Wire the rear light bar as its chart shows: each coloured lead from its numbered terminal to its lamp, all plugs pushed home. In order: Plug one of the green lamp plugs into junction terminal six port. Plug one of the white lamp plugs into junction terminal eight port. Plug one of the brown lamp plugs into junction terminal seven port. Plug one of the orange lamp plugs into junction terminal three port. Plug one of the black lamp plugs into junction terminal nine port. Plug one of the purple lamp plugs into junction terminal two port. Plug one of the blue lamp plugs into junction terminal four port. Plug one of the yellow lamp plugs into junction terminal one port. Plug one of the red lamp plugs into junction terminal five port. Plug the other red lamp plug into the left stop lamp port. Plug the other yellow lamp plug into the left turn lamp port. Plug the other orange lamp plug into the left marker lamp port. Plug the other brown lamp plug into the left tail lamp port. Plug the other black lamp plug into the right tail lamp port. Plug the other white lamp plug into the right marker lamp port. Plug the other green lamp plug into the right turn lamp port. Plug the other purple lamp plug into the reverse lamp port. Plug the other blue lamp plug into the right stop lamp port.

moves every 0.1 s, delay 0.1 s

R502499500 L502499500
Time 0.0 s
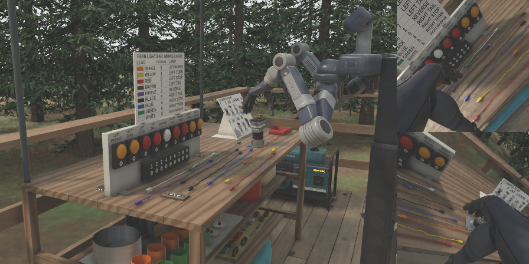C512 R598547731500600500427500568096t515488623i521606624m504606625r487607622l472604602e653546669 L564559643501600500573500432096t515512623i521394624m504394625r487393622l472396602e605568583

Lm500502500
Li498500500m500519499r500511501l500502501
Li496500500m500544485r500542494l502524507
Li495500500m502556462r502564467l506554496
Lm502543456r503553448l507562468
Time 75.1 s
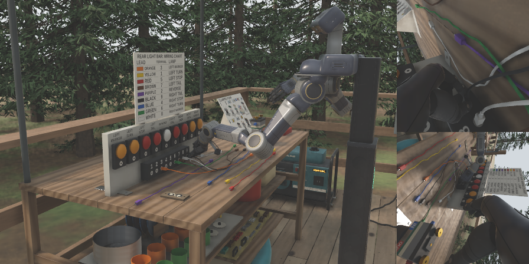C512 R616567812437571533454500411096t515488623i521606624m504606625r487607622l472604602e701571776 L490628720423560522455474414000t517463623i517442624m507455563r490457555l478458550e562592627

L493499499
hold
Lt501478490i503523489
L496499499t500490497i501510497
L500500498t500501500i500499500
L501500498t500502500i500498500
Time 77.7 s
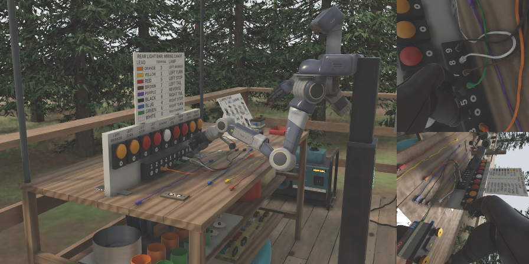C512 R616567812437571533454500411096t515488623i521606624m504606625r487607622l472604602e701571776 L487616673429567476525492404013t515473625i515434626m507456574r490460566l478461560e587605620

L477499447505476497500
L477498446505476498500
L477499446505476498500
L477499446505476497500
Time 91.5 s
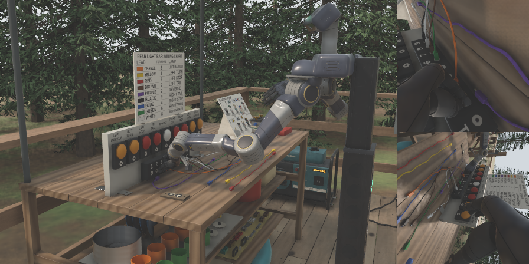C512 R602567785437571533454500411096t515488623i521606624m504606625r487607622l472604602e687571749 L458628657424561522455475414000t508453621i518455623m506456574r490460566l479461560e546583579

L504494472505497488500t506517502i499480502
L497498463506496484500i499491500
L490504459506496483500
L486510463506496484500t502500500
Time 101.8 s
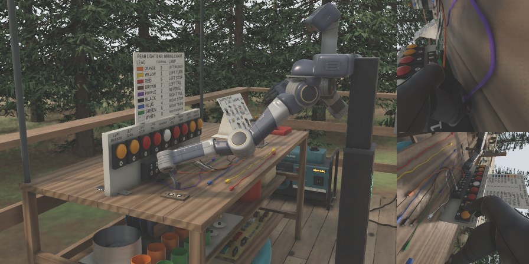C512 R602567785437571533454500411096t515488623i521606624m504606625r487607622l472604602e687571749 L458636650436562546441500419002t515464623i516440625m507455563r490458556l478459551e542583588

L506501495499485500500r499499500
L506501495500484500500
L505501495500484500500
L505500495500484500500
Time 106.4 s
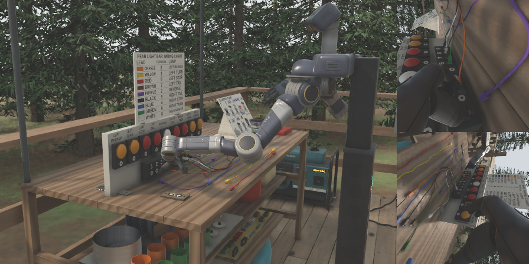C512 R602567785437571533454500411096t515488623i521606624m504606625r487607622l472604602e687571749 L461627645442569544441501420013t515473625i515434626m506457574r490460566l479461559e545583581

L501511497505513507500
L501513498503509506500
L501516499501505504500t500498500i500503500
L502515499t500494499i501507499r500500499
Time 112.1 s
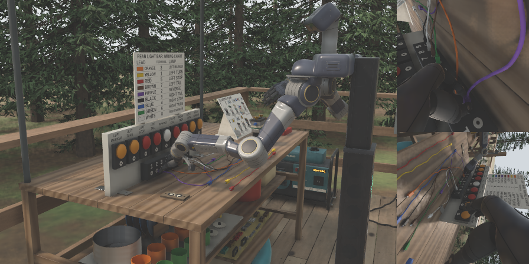C512 R602567785437571533454500411096t515488623i521606624m504606625r487607622l472604602e687571749 L460628656423559523455474414002t516466624i516442626m506455565r490457558l478459552e549587581

hold
Lt502488497i502511497
L499499500t502485495i502515495r500500499
Lm500500499l500499499
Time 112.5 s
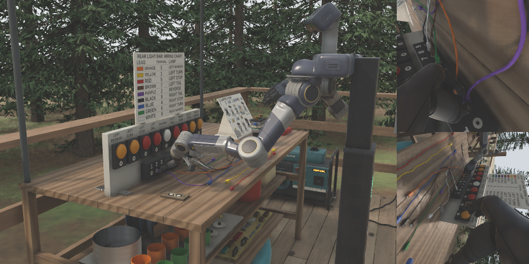C512 R602567785437571533454500411096t515488623i521606624m504606625r487607622l472604602e687571749 L460628657423559522455474414001t516465624i516442626m506455565r490457558l478459552e549587581

L500499500t501484494i502517493r500500498
Lt502481493i504520492
L499500499t502478491i504523490m500500499
L498499499t502475490i504525489
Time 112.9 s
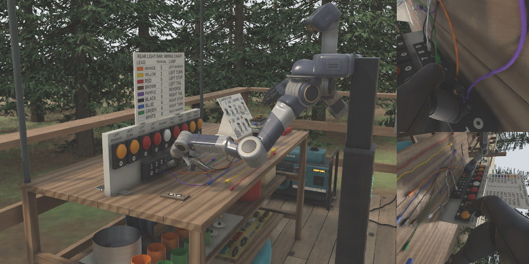C512 R602567785437571533454500411096t515488623i521606624m504606625r487607622l472604602e687571749 L460628657423559522456474414000t516464624i519443626m506455563r490457556l478458551e549587581

L498499500t502478492i501523490r500499499
L496499500t503476490i502526488
L495499500t504473488i504529486
Lt504470486i506531484
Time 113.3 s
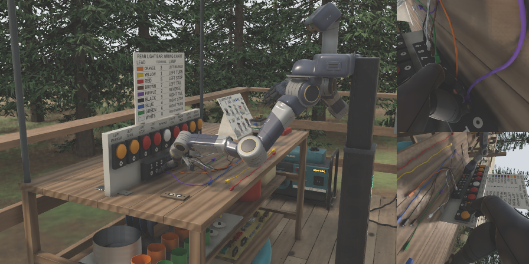C512 R602567785437571533454500411096t515488623i521606624m504606625r487607622l472604602e687571749 L459627657423560523455474414000t517464624i516442626m506455563r490457556l478458551e548586581

L496499500
hold
Lt503471486
hold
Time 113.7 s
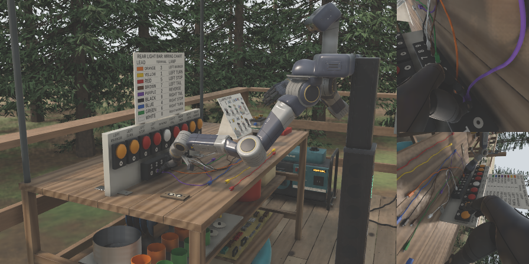C512 R602567785437571533454500411096t515488623i521606624m504606625r487607622l472604602e687571749 L459628657423560523455474414000t517464624i516442626m506455563r490457556l478458551e548586582

hold
L495498499
L494498499
L493498500
L492498500
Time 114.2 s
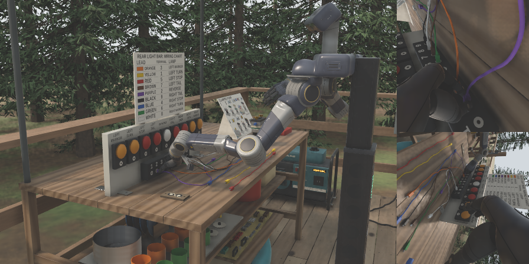C512 R602567785437571533454500411096t515488623i521606624m504606625r487607622l472604602e687571749 L459627657423560523455475415000t517463624i516442626m506455563r490457556l478458551e547586582

L491498500
L490498500t501472487
L489499500
hold
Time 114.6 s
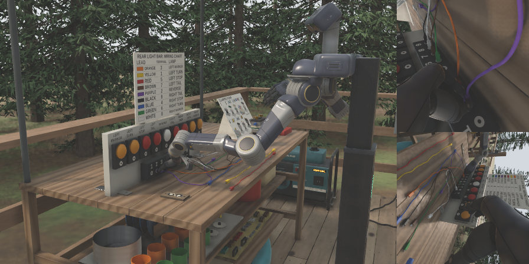C512 R602567785437571533454500411096t515488623i521606624m504606625r487607622l472604602e687571749 L458628658424560523454475415000t518463624i516442626m506455563r490457556l478458551e546585583

hold
hold
hold
L497498499t500485495i503517494
L500499499t499500500i500501500
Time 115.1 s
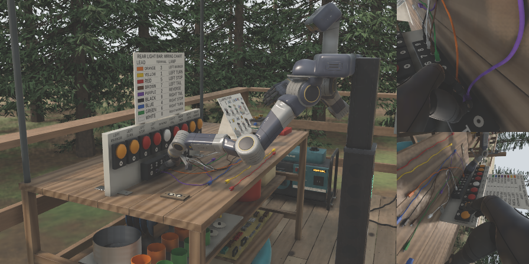C512 R602567785437571533454500411096t515488623i521606624m504606625r487607622l472604602e687571749 L458627658423560523455475415000t518464624i516442626m506455563r490457556l478458551e546585583

L501499499t500501500i500499500
L501499498t500502500i499497500
Lt500503499i499497499
Lt499508500i499492499m500500502r500501502l500501501
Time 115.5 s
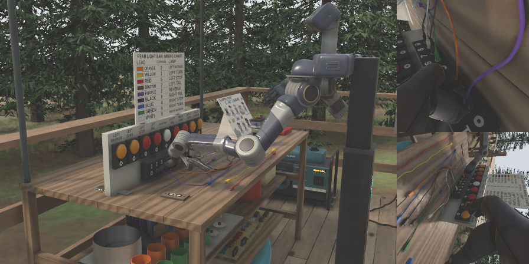C512 R602567785437571533454500411096t515488623i521606624m504606625r487607622l472604602e687571749 L458627657423559522455474414004t518466624i515439626m506455563r490457556l478458551e547586582

Lt498506500m500503504r500504504l501502505
Li500495500m500501507r500501505l500501503
Li500498500m500500504r500501503l501501506
Lm500500503r500499505l501501504
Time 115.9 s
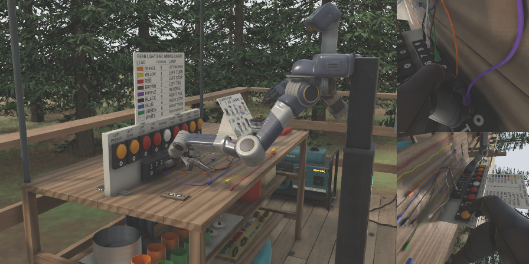C512 R602567785437571533454500411096t515488623i521606624m504606625r487607622l472604602e687571749 L458627657423559522456474414012t516472624i515434625m507457568r490459560l478460555e547586582

L503500500m500500502
L506499499t499500500l500500502
L509495497m500500502r500500502l500500501
L512489494m500500502
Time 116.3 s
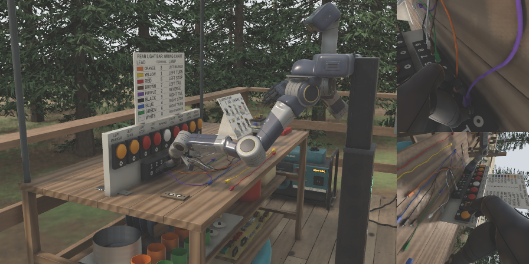C512 R602567785437571533454500411096t515488623i521606624m504606625r487607622l472604602e687571749 L460627657423559523455475414013t515472624i515433625m507457571r490459564l478461559e549587581

L515484491502495498500m500500502r500501501
L518482491506488495500i500501500m500500502r500501501e517508486
L521484491510482494500e524514488
L524487492512479495500m500499502
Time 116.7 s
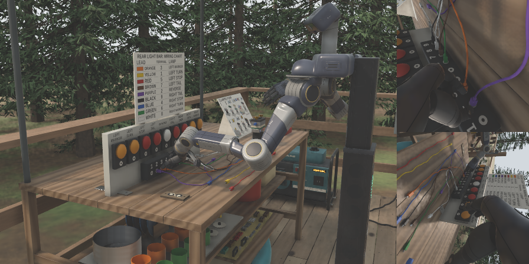C512 R602567785437571533454500411096t515488623i521606624m504606625r487607622l472604602e687571749 L466621654423562517465482408013t515472624i515433625m507457573r490460566l478461559e557591575

L527491493511479496500
L528494494510478496500
L527497496510477497500
L527499497509477498500
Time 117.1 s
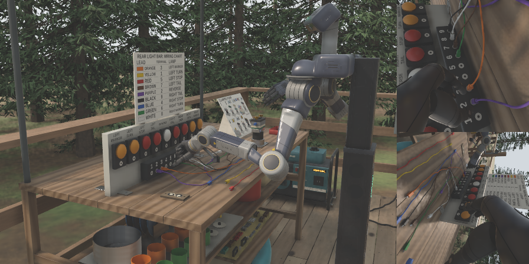C512 R602567785437571533454500411096t515488623i521606624m504606625r487607622l472604602e687571749 L478617650424565502496499400013t515472624i515433625m507456574r490460566l479461559e576603580

L526500497507477498500
L525501496505476497500
L524502496504475497500
L523502497503475497500
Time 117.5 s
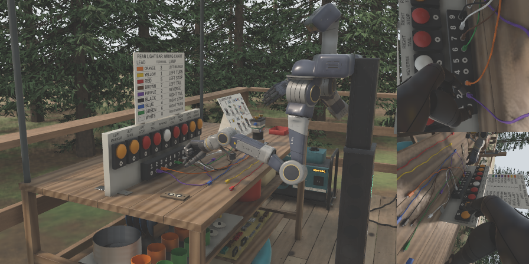C512 R602567785437571533454500411096t515488623i521606624m504606625r487607622l472604602e687571749 L489618649429569483532509406013t515472624i515434625m507456574r490460566l479461559e596610597

L522502497503476496500
L521502497502476496500
L520502498501476496500
L519501497501476495500
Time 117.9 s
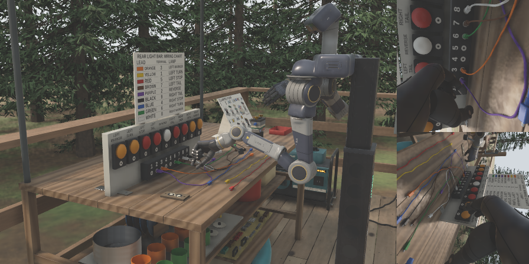C512 R602567785437571533454500411096t515488623i521606624m504606625r487607622l472604602e687571749 L499619647444573462564510424013t515472624i515434625m507456574r490460566l479461559e598610600

L519501497502475494500
L518501496502475494500
L517501496501476493500
L517501496502477493500
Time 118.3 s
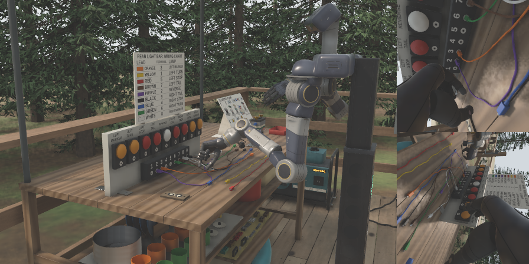C512 R602567785437571533454500411096t515488623i521606624m504606625r487607622l472604602e687571749 L508619645466578448587506452013t515472624i515434625m507456574r490460566l479461559e582608597

L513500498501482494500
L506500499500491496500
L502500499
hold
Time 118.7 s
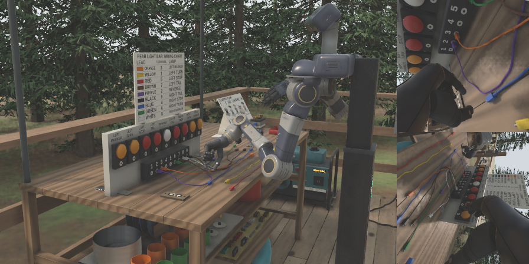C512 R602567785437571533454500411096t515488623i521606624m504606625r487607622l472604602e687571749 L513620645483581444596500471013t515472624i515434625m507456574r490460566l479461559e575607599

L500500498500500500500
L500504499497502502500t500499500i500502500
L502513499491506504500t501494499i501506499m500500499r500500499l500500499e509502495
L503519499487509505500t500499500i500501500m499500500r500500501l501500500
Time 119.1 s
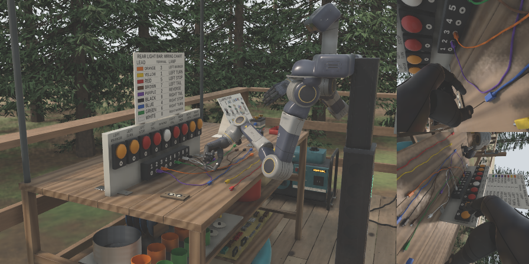C512 R602567785437571533454500411096t515488623i521606624m504606625r487607622l472604602e687571749 L513623645477575438594501466008t516470624i516437625m507456574r490460565l478461559e577607599

L503521499486510505500t500494499i500506499m500500499r500500499l500500499
L503521499488509505500t500501500i499500500m500500501r500500501l500500501
L503522499492507504500t500495499i500506499m500500499r500500499l500500499
L502521499495504503500t500502501i500499501m500500501r500500501l500500501
